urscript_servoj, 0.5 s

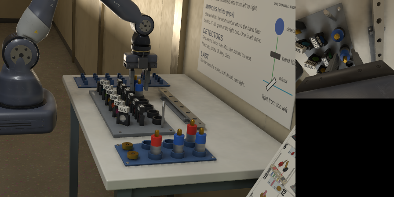R joints -1 31 98 0 51 91, 467 8 61, 1 -1 -100, 100 0 1, 42. Torso joints 484. Base. Camera 37 -1519 505, 28 91 -29, 96 -27 6
servoj([-0.0225, 0.5367, 1.7070, -0.0077, 0.8906, 1.5956])
rq_move(158)
set_torso([0.484])
set_base([0.000, 0.000, 0.0000])

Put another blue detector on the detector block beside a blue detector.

servoj([0.0199, 0.4308, 1.6441, -0.0066, 1.0597, 1.5515])
set_base([0.000, 0.000, 0.0001])
